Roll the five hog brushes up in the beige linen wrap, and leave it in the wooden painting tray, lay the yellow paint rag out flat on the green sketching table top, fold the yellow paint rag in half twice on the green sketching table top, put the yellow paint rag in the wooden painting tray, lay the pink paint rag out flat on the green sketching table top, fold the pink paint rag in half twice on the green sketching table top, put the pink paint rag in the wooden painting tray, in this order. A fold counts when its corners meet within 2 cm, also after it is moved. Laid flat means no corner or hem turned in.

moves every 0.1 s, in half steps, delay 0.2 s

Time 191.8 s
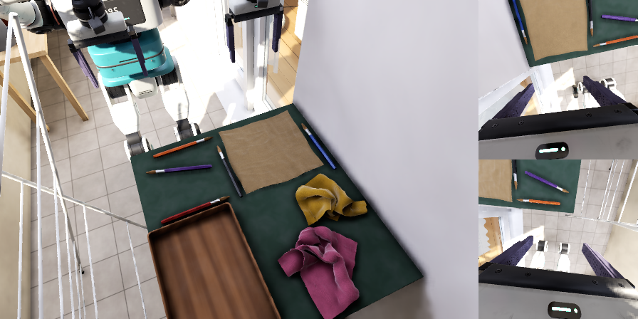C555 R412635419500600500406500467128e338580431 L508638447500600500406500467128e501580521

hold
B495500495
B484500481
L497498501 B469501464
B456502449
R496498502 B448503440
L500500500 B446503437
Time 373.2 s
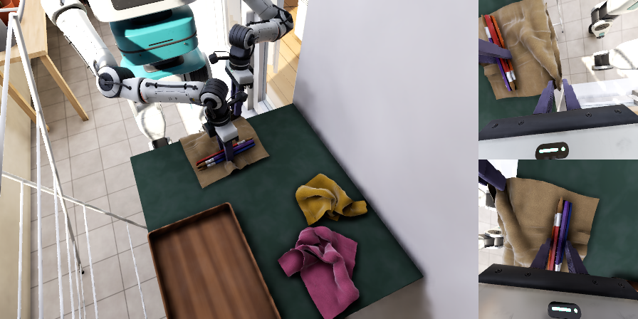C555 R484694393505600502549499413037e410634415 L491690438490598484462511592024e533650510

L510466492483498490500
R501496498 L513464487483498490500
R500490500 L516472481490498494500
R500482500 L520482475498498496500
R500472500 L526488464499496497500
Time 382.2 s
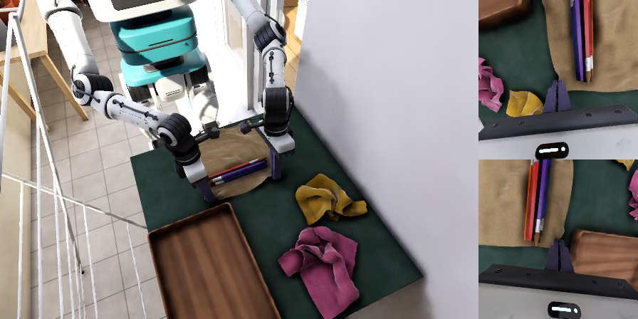C555 R473692351522596481537474411002e396632405 L523692370505597478463523590002e521634460

R496478507493502503500 L498478508494500499500
R496480511492500498500 L497478512492500498500
R494482515492500498500 L495480516490500497500
R493484519492500498500 L494484518491500495500
R492488521490500497500 L492488521491500495500
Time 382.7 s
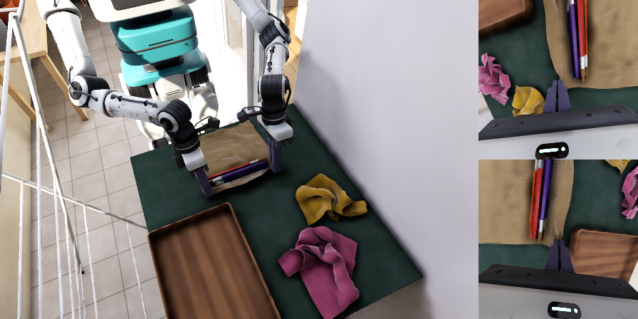C555 R472687353520595475536469412002e393634405 L523687373508595471464530588002e525636466

R491490523491500495500e468516499 L491490523490500497500
R491492523491500495500 L493492524490500497500
R492496525490500497500 L490496524490500497500
R492502525490500497500 L490502524490500497500
R492506525489500496500 L492506525490500497500
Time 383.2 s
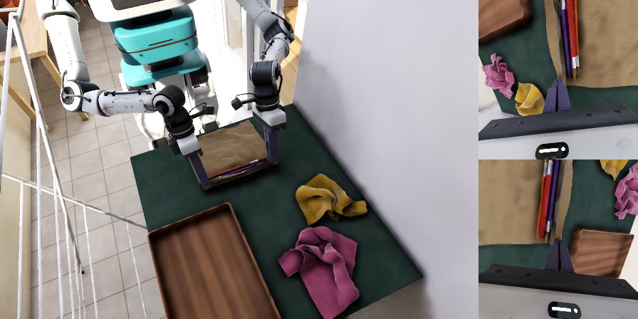C555 R470683359523591467535460415002e385638405 L521683378512592462465539585002e529640475

R491508523489500496500 L491508523489500496500e514510539
R492512521490500497500 L492510521489500496500
R493512519490500497500 L493512519490500497500
R494512518490500497500 L494514518493500496500
R495512516493500496500 L495512516493500496500
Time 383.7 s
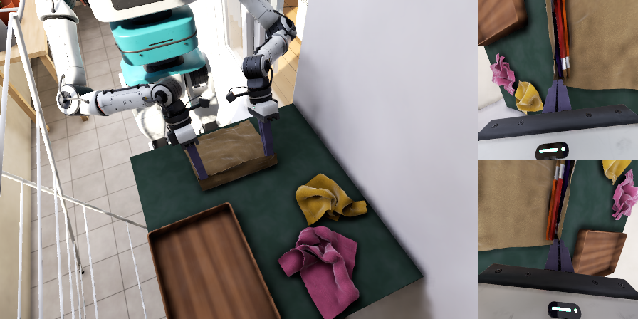C555 R468685366527586457533450420002e379644408 L518685385516586452467550580002e533644485

R496510511493500496500 L495510513492500498500
R496506507 L498506508
L501502503498500499500
hold
hold
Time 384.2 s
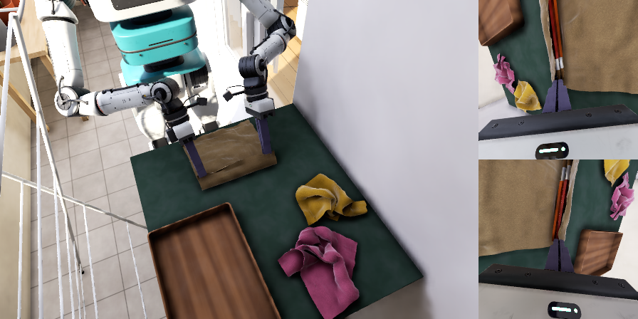C555 R467687369530582452531444423002e374648411 L517687389518583448468555577002e533646492

hold
hold
hold
hold
hold
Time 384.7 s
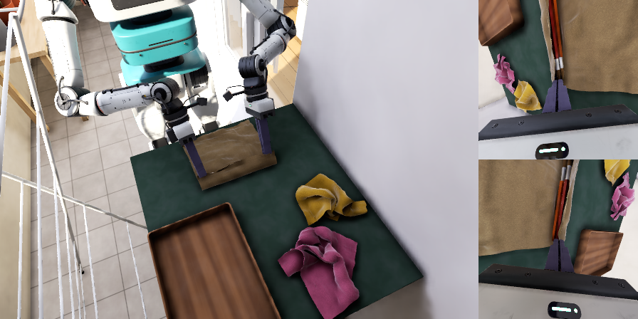C555 R467687369529583452531444423002e374648411 L517687389518583447468555577002e533646492

hold
hold
R501502503497500501500 L499500502498500499500
R499502506496500500510 L497502505497500498510
R499502506497500498506 L499502506498500499506
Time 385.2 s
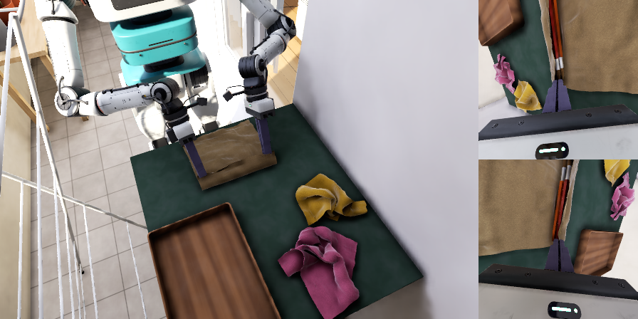C555 R467687369529582452531444423002e374648411 L517687389518583447468556577002e533646492

R497502501498500499509 L501500503500500500510
R500500500
hold
hold
R500500500500500500509 L500500500500500500505
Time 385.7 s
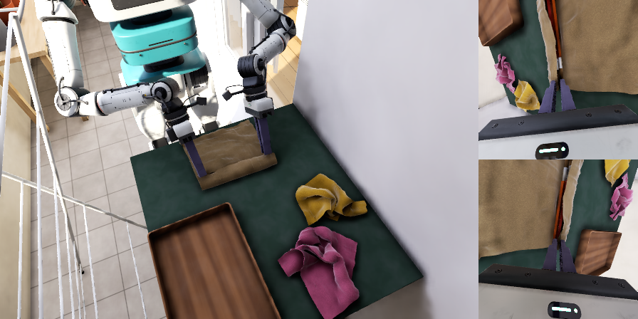C555 R466688370530581450531442425008e373649411 L517688390518582446468557576012e534646493

hold
R499498502
hold
R499498502500500500504 L499498502500500500504
R497490505 L498488508
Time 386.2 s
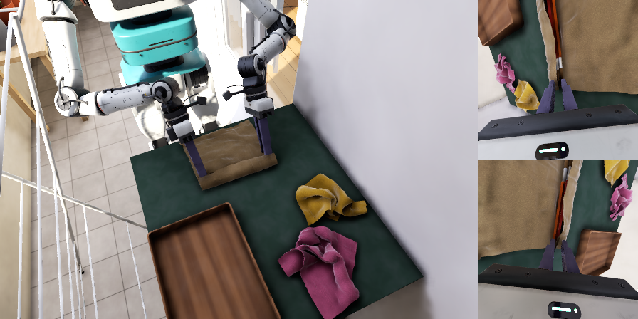C555 R466687370530581450531442425017e373649411 L517687390518582446468557576017e534646493

R493480512500500500503 L495478516500500500503
R488474521 L491472523
R484474528502500501503 L490476529
R481486535510500503500 L485486537507500504500
R479496543516498505503 L480496546515500506504
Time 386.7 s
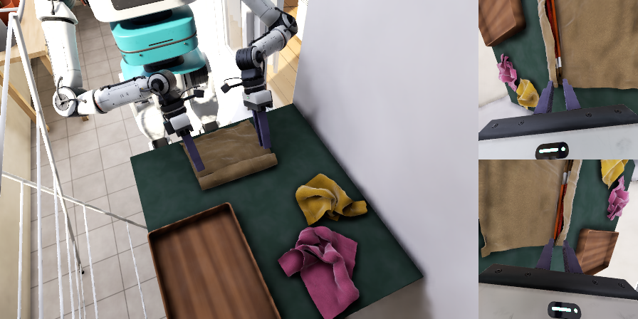C555 R464683374530581450531442425027e372649411 L515683393518582446469557576024e535645495

R476502553519498507500 L476502553518500508500
R474502556518498508500 L474502556518500508500
R475502555518498508500 L474504556518502508500
R475504550518498508500 L474504552518502508500
R478506545516498507500 L477506547517500510500
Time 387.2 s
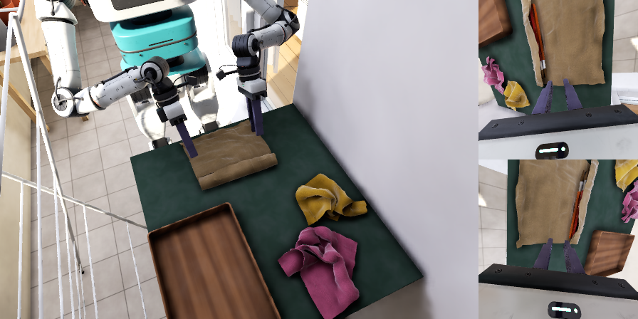C555 R459682385527588461535454418030e371649412 L510682406513589456466546582028e537644497

R481508540513498505503 L481508544515500509503
R483510536513500505500 L482510543514500508500
R482514534513500505500 L482514538514500508500
R485516533513498505500 L483516536514502508500
R484516530513498505500e494498499 L485516533512502507500
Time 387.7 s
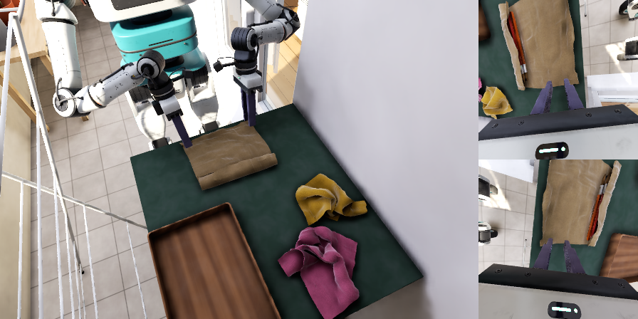C555 R452684398521595476538470413030e370651413 L503684420505596471463529588031e537644499

R487514525513498505500e494492490 L487514530512500507500
R490512520513500505500e496492491 L488510523512500507500
R493506512507500504500e500494496 L493506512509500505500
L497502505
hold
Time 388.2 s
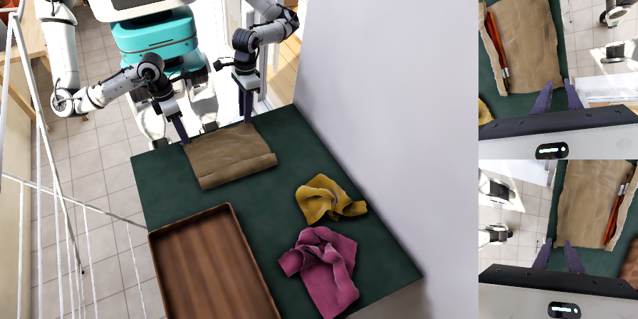C555 R449687405517598488540482410033e369651413 L500687428498598482462516591031e537645501

hold
R502508501504500500500 L500508500504500500500
R502516501508500502500e498492492 L500516500506500501500
R499520502510500503500e498488487 L500520500507500504500
R497520501509500505500e499490490 L499522502507500504500
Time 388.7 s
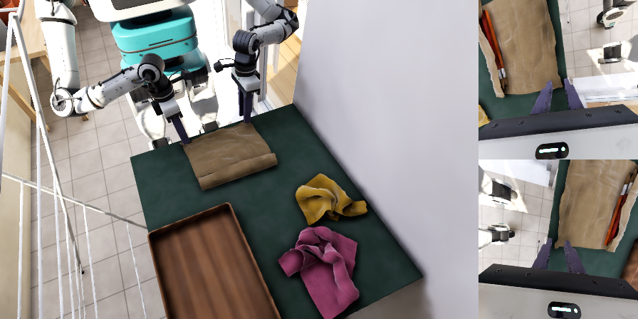C555 R449689406516598490541484410033e368651413 L500689428497599485462513592031e537645501

R499520502507500504500e500496496 L499520502508500502500
R501520503508500502500 L499520502508500502500
R501516503510500503500 L500516500508500502500
R500510500508500502495 L500510500505500503496
R501504498 L500504500503500502500
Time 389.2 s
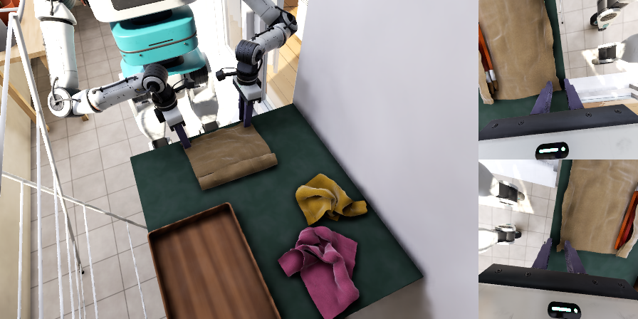C555 R449694406512599498541493409033e368649411 L499694428494600492462505592031e535646499

R502504497502500501494 L501502498502500501494
R501504494 L502504497500500500495
R502504492 L503504495500500500495
R502504492498500499493 L503502495
R503502490 L503502495500500500496
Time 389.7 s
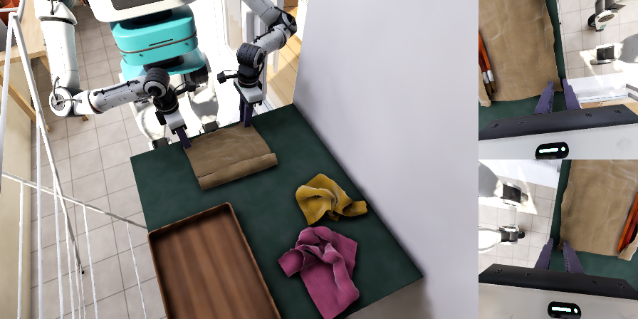C555 R449695406511599501542496409027e370649411 L500695428493600494462503592023e535646498

R502502492500500500496 L503504495
R501502494
R500502496 L502502497
hold
R499504497500500500496 L501504498500500500496
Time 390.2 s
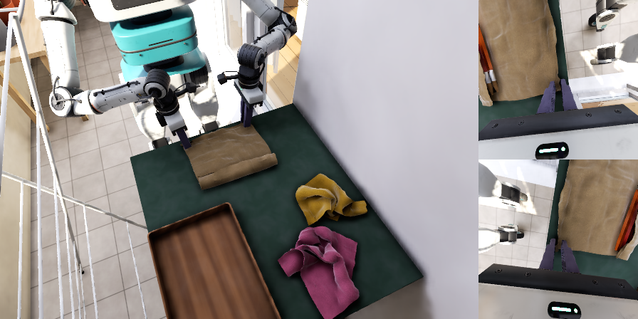C555 R449695404511599501542496409016e370648410 L500695427493600494462503592016e535646497

R499504497
hold
R499504497
R499504497500502500496 L500502500500500500496
hold
R498504499499500502497 L502504501502500501497
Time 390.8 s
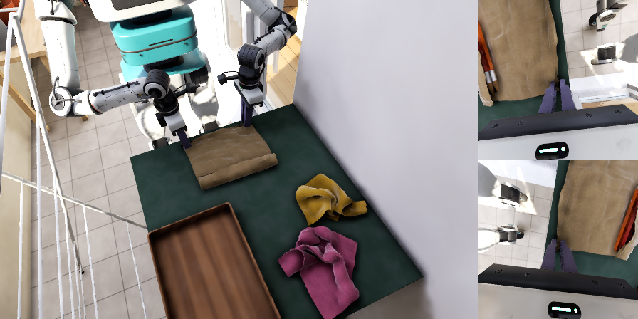C555 R450695404511599501542496409012e370648410 L500695426493600494462503592012e535646497

hold
R498504499500500500500
hold
hold
L502504501501500498504
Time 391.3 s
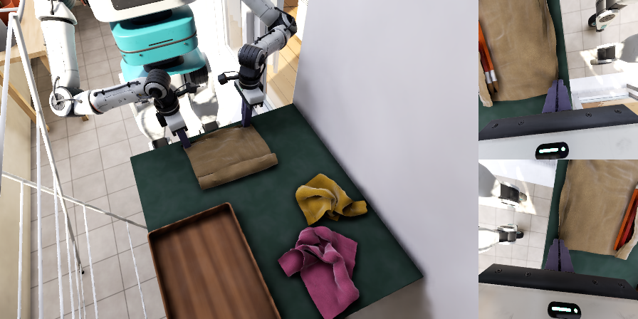C555 R450694404511599501541496409002e370648410 L500695426493600494462503592002e535646497

hold
L502504501500500500500
hold
hold
hold
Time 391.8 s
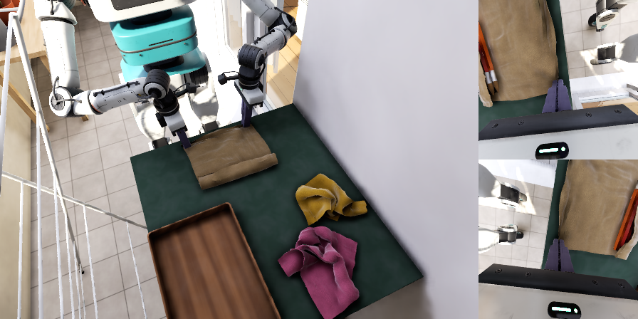C555 R450694404512599501541496409002e370648410 L500695426493600494462503592002e535646497

hold
Re502508508
Re509522524
Re515532534
Re515530534
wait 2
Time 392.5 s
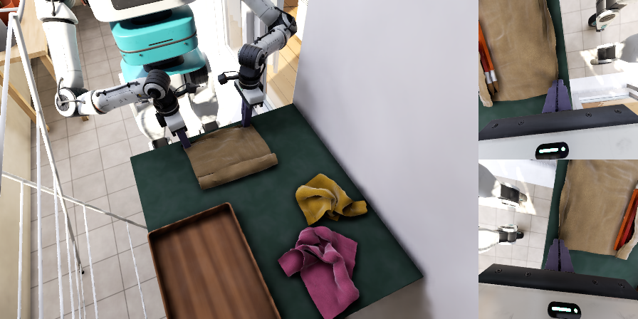C555 R450694404512599501541496409002e372652414 L500695426493600494462503592002e535646497

hold
R498498503496500500500 L500498504497500498500
R496492507492502498500e488500497 L498492508493500496500
R496488507493504496500e484496493 L498488511493500496500
R495486509493502496500e485492491 L497486510492500498500
